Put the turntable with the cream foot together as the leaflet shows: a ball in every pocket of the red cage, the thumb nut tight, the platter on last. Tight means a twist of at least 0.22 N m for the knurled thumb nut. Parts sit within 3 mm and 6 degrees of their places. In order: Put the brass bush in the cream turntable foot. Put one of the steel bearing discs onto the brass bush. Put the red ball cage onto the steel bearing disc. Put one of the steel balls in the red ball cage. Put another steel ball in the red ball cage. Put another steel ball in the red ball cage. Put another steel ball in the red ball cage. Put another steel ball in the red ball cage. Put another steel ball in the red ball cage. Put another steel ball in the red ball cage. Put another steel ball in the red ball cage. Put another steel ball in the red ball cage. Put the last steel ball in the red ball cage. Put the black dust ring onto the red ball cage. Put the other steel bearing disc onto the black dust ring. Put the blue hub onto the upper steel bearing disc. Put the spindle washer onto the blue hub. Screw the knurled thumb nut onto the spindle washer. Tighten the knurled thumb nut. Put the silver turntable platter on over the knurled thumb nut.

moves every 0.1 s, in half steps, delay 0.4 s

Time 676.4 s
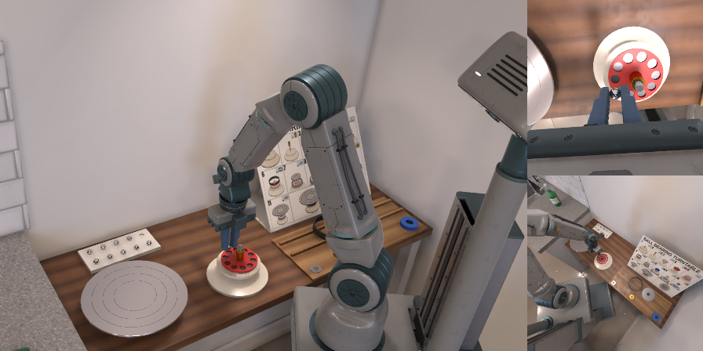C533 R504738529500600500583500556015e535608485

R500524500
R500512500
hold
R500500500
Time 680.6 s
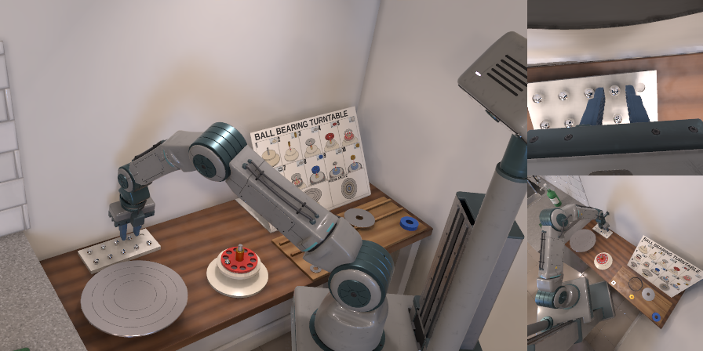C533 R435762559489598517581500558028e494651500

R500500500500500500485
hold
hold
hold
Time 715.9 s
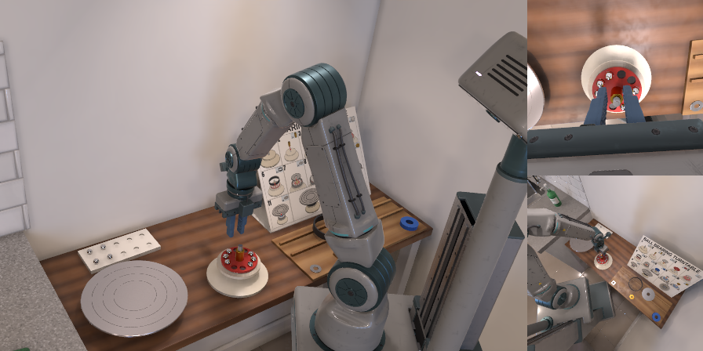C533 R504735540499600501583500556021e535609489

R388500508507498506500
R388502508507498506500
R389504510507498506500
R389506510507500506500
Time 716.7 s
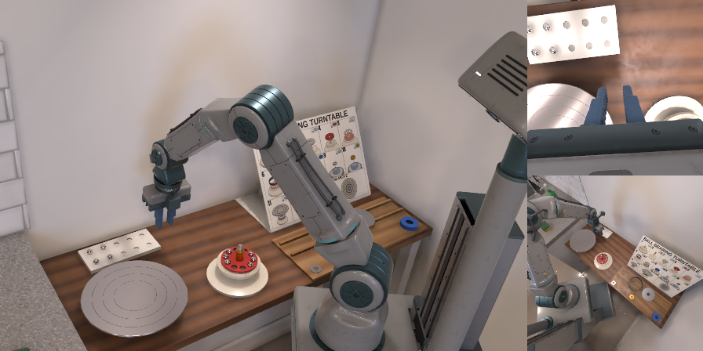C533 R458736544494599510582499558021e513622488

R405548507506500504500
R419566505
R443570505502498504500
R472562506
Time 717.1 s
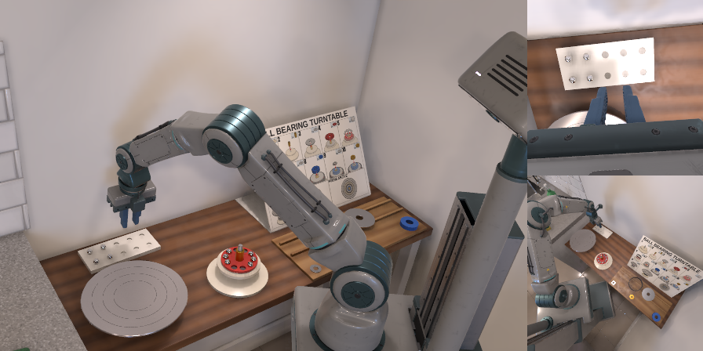C533 R436740545490598515581499558021e501634488

R493540503
R500520500
hold
hold
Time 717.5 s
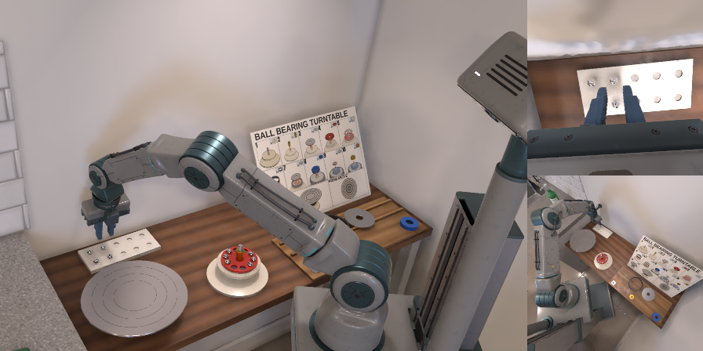C533 R421754546489598517581500559021e489653491

hold
hold
R497516503500500500507
R496530506
R496536506
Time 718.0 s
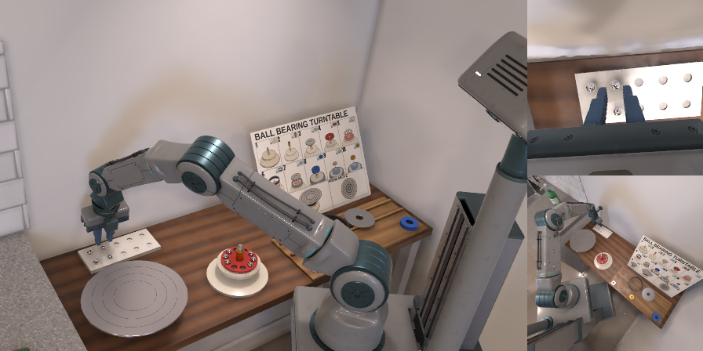C533 R421757546488598517581500559021e489654491

R497526503
R499514503
hold
hold
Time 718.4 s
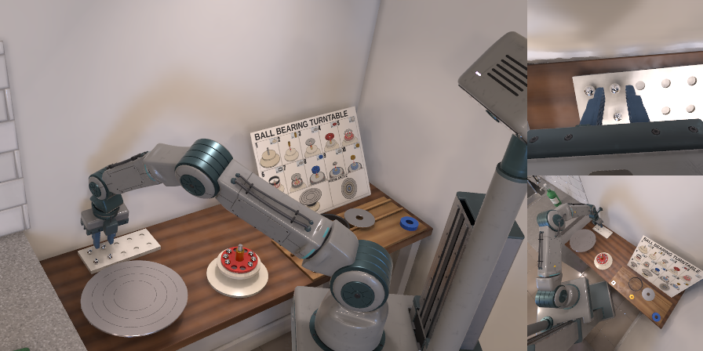C533 R420761547488598517581500559028e488656492

hold
R500500500500500500485
R500500500
hold
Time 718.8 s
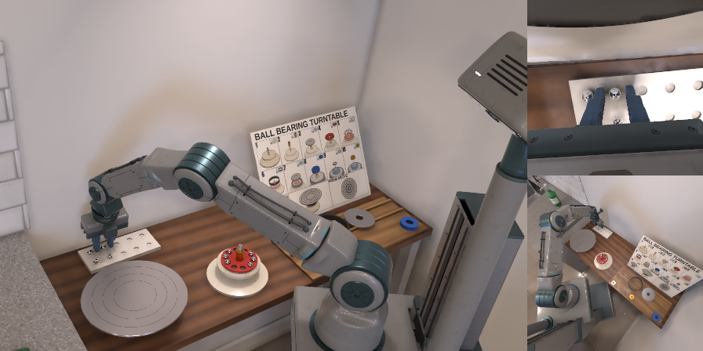C533 R420763548488598517581500559028e487659493

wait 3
R500496500
R500480500
R504456498
R522430495500498500500
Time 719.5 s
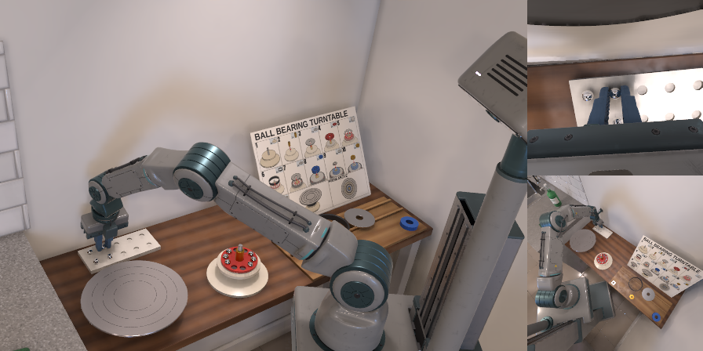C533 R420763548488598517581500559015e487659493

R542414490499494498500e534422478
R567418483498488496500
R588434476497482493500
R602452474494478492500
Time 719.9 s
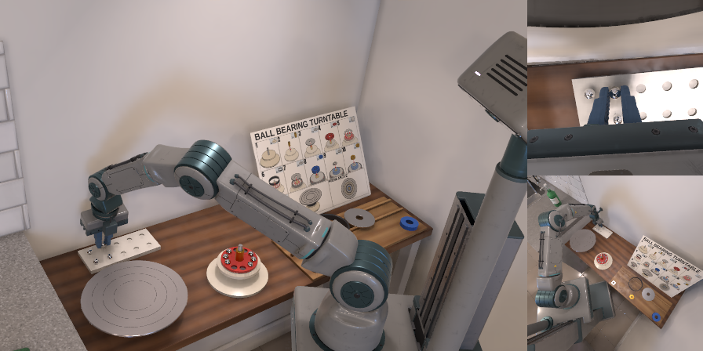C533 R420759548488598517581500559015e488656492

R609462474494474492500
R612474472494474492500
R614480471494474492500
R616486470493474490500
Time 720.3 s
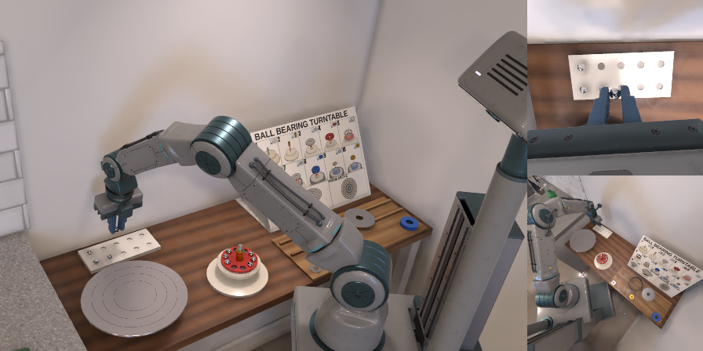C533 R432743544489598515576499565015e497639489

R616490470493474490500
R616496470493474490500
R616498470494474492500
R616500470494474492500
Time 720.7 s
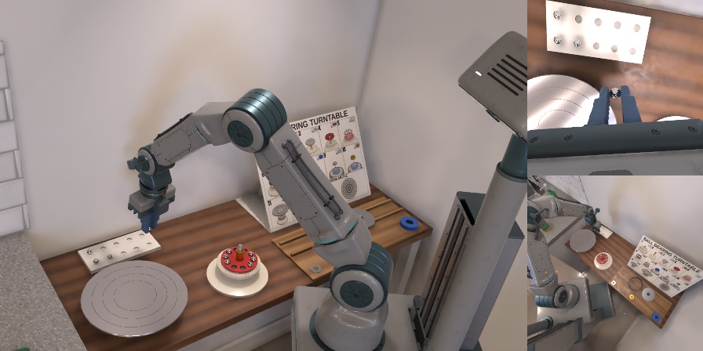C533 R455737539491599509563498578015e512623488

R616500470494478492500
R615502473495482494500
R607504474496488495500
R579510480498494496500
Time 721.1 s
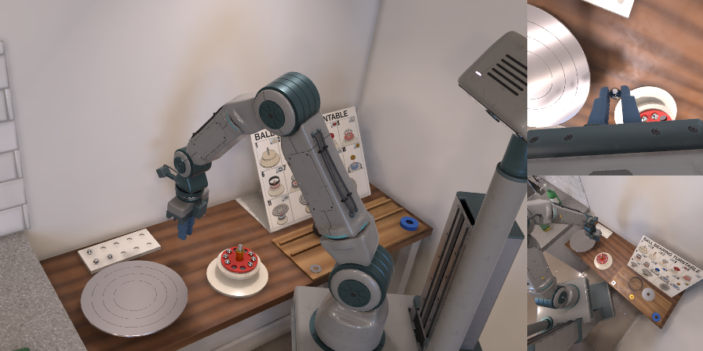C533 R478735533496600504547498588015e526613488

R549516487
R522514495
hold
hold
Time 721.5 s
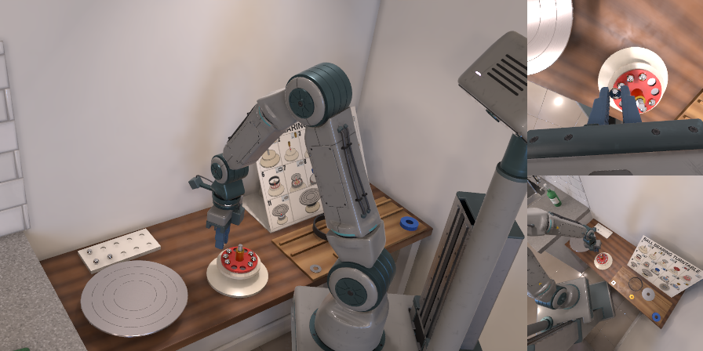C533 R502735527499600500535500594015e538607486

hold
R500518500
R499538498
R499552498
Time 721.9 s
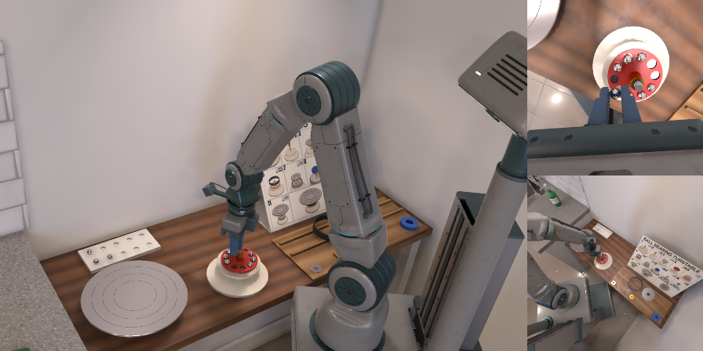C533 R508738525500600500534500594015e540606486

R500554500
R501542502
R500526500
R500510500
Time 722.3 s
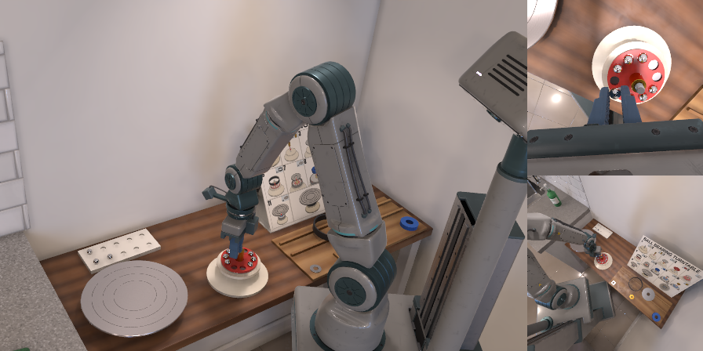C533 R508741525500600500534500594015e538608488

hold
R500500500
hold
R500500500500500500506
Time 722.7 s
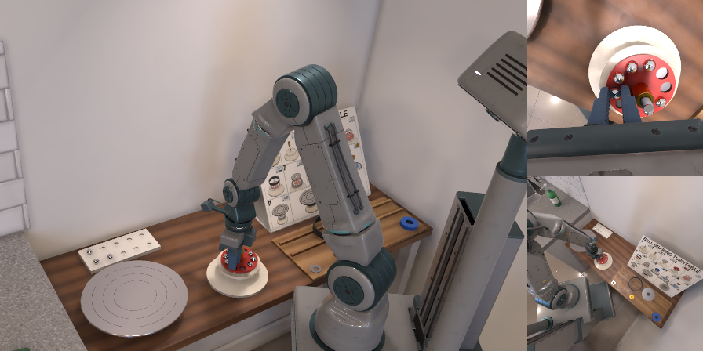C533 R508750525500600500534500594015e532612494

R500500500
hold
hold
R500496500
R500474500
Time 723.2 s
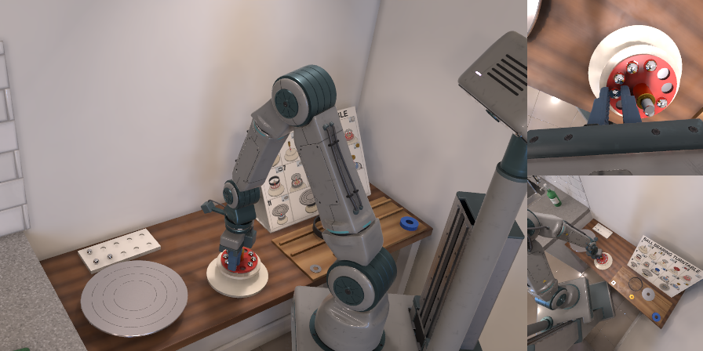C533 R508751525500600500535500594021e532612494

R497450499
R491436500
R477436503500498500500
R441452511500494500500
R409472516500488500500
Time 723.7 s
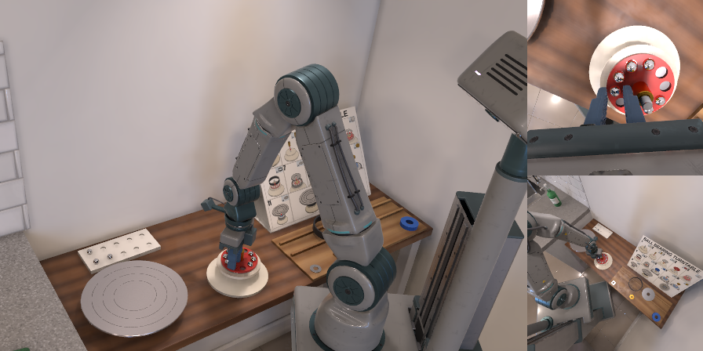C533 R508747525500600500535500594021e533611493

R387490517500480500500
R384498519500476500500
R384500519500472500500
R382502520500470500500
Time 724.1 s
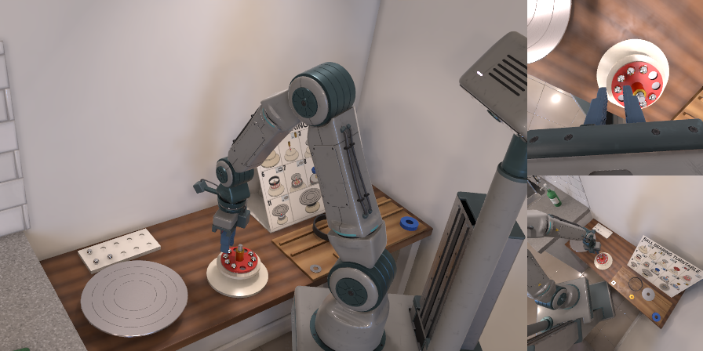C533 R500736526500600501532500595021e538607486

R382504520500468500500
R384506519500468500500
R384512519501470502500
R385518518501470502500
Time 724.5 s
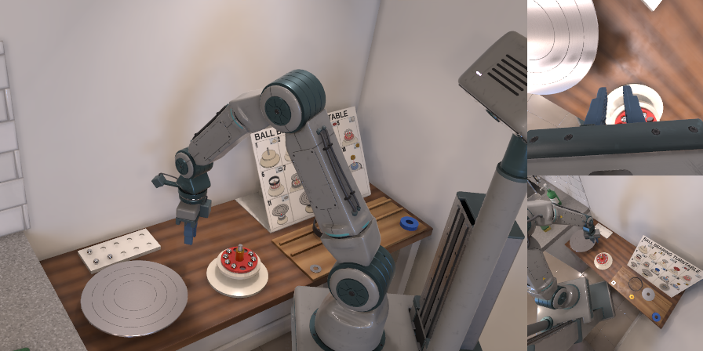C533 R476735530500600500515500599021e526614490

R387526517501470502500
R392536517500472500500
R404558516500478500500
R421574515501486502500
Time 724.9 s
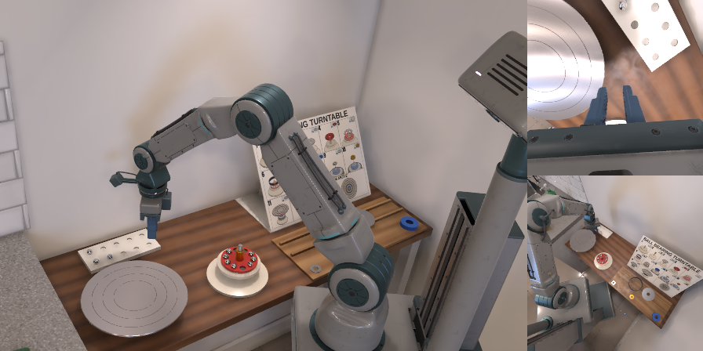C533 R452737534500600500493500600021e513624495

R451572509501492502500
R479558503
R496532502
hold
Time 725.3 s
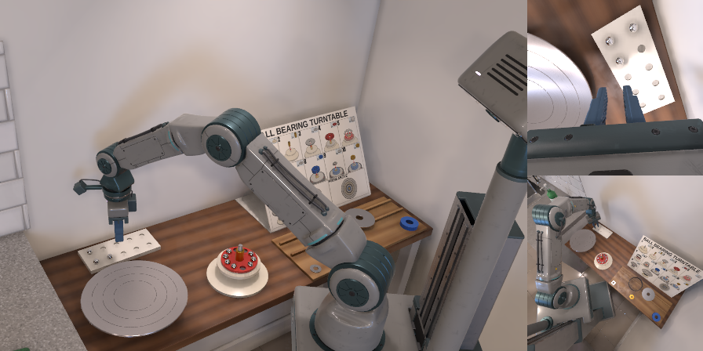C533 R431746538501600500475501597021e500642500

hold
R502500499
R500504500500500500507
R497518499
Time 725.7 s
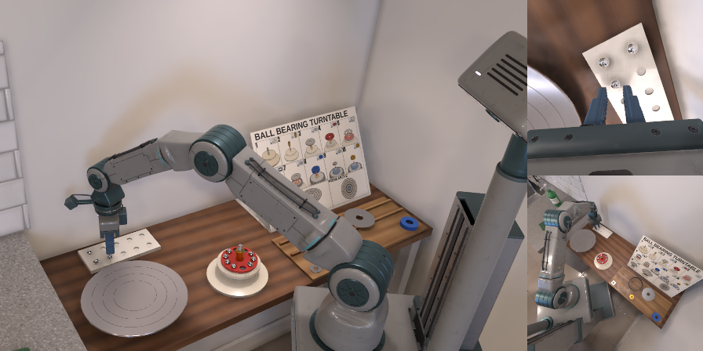C533 R427756539500600500472500596021e494653503

R497532499
R499534498
R500526500
R502514499
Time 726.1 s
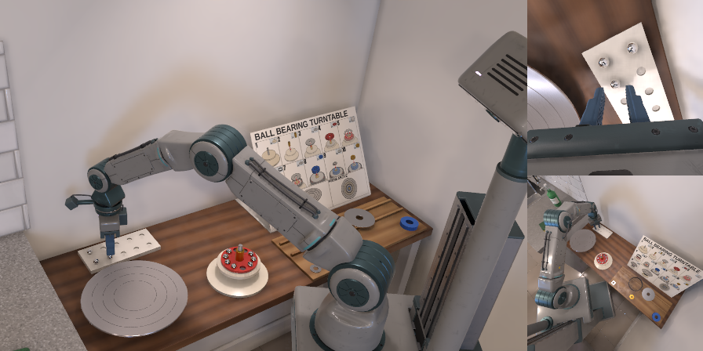C533 R427757539500600500473500596028e494653503

R500506500
hold
hold
R500500500500500500485
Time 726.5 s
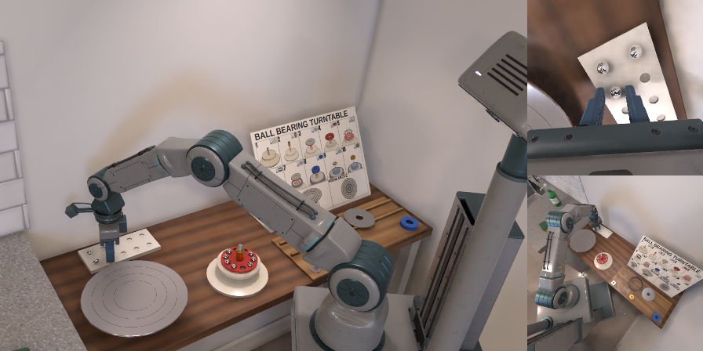C533 R426763538500600500473500596028e492656503

hold
hold
hold
R500488500
R500472500
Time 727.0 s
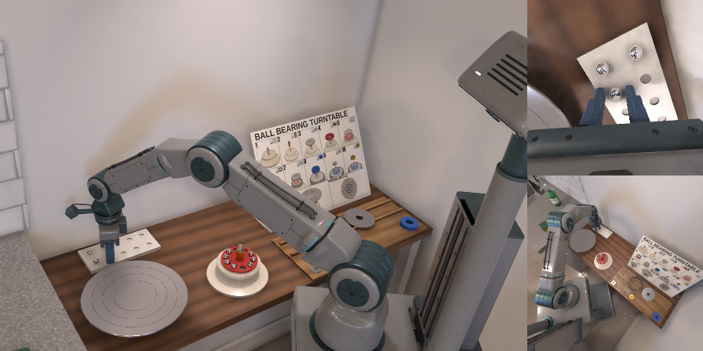C533 R426763538500600500473500596015e492657504

R509448500
R527426501e527440486
R547416503
R571424503
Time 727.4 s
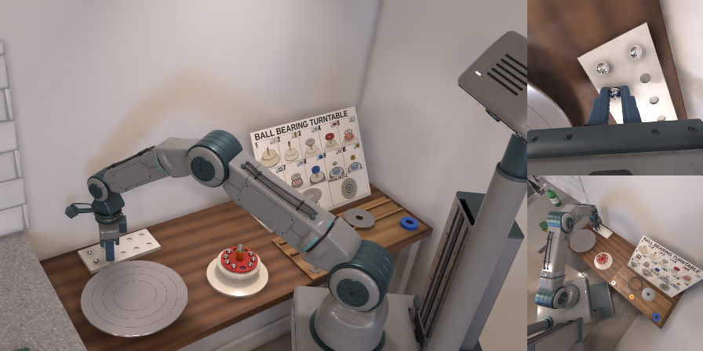C533 R426761538500600500473500596015e493655503

R589440504
R601454505500500500500
R605466504
R607476505
